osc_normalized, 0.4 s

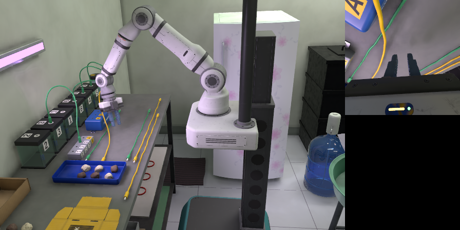R 548 14 852, -20 19 -96, -67 -74 -1, 21. Base. Camera 7 1367 1518, 17 -90 -41, -99 -16 -5

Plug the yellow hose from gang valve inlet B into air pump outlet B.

[-0.072, 0.473, -0.022, 0.219, 0.170, -0.364, 0.61, 0.000, 0.000, 0.000]
